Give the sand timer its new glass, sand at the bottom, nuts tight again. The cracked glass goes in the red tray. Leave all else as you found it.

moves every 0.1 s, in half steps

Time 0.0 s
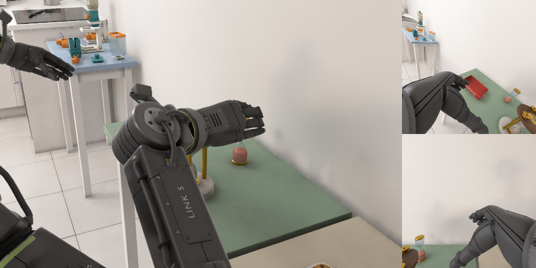C525 R513565406517557580590459511081t513490603i518589604m503590605r489590602l476588586e506589307 L423564475582556488495487401081t513510603i518411604m503411605r489410602l476412586e316566449

R499498499 L499498499
R499496499 L499496499
R499488499e500490500 L499488499e501490501
R500478497e500478500 L499476499e500478500
R500464497e499464499 L497462497e500464500
R499452496e500454500 L499452496e501456501
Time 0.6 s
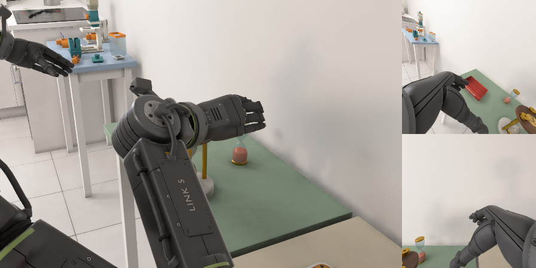C525 R513562407516557580590459511081t513490603i518589604m503590605r489590602l476588586e506586307 L423561475582556488495486401081t513510603i518411604m503411605r489410602l476412586e316563449

R497438497e503446506 L499440496e506450503
R499434499e504442507 L500434497e506446503
R499434499e503442506 L499434499e506444503
R500440497e500444503 L499440499e501444501
R500442497e500446500 L499444499e501446501
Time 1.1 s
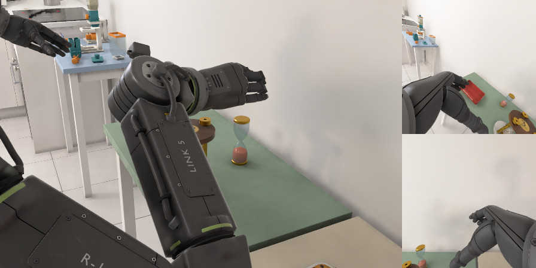C525 R513549407517557580590459511081t513490603i518589604m503590605r489590602l476588586e507574308 L423548475582556488495487401081t513510603i518411604m503411605r489410602l476412586e316552450

R499446499e500446500 L499446499e500448500
R499446499e500446500 L499446499e500448500
R499444499e500446500 L500444497e501448501
R500442497e500444500 L499442496e501446501
R500444497e500446500 L499444496e500446500
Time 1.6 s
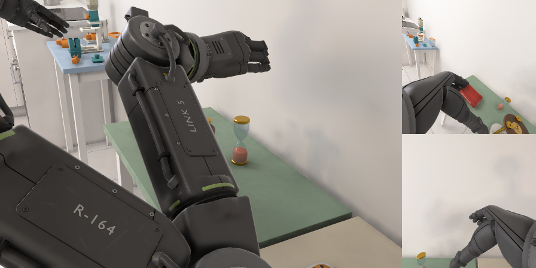C525 R513537407516557580590459511081t513490603i518589604m503590605r489590602l476588586e507563308 L423537475582556488495486401081t513510603i518411604m503411605r489410602l476412586e316540450

R500444497e500446500 L497444497e500446500
R497446497e500446500 L499444499e501448501
R497444497e500446500 L499444499e501448501
R499446499e500446500 L499446499e501448501
R499444499e499446501 L499446499e501448501
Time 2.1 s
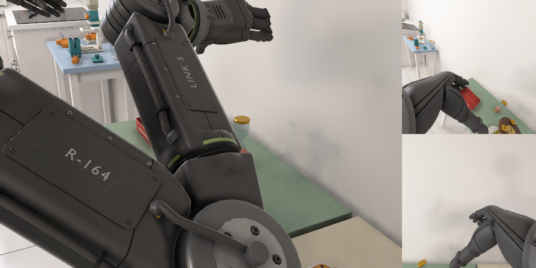C525 R513526407517557580590459511081t513490603i518589604m503590605r489590602l476588586e507552308 L423525475582556488495486401081t513510603i518411604m503411605r489410602l476412586e316529450

R499442499e500446500 L497444497e501446501
R499442496e500444500 L499442496e501446501
R499444496e500446500 L499444496e501446501
R500450497e499448499 L500448497e500448500
R499456499e496450496 L499456499e497448497
